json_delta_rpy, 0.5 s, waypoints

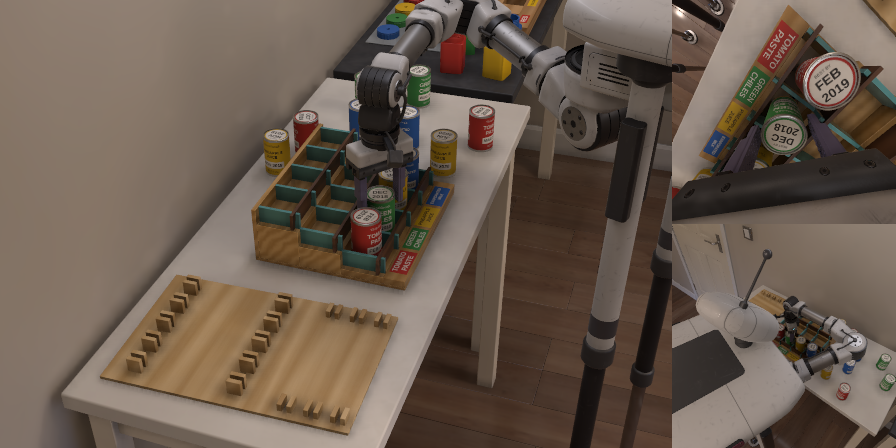R 522 257 94, 0 0 -100, 40 92 0, 64. Base. Camera -316 1442 1056, 51 -64 -57, -80 -60 -3

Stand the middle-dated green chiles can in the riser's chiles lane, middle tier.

{"arm": {"position": {"x": 7.5, "y": -15.3, "z": 42.3}, "rotation": {"roll": 0.1, "pitch": 0.0, "yaw": 0.5}}, "base": {"forward": -0.1, "left": 0.2, "turn_left": 0.0}}
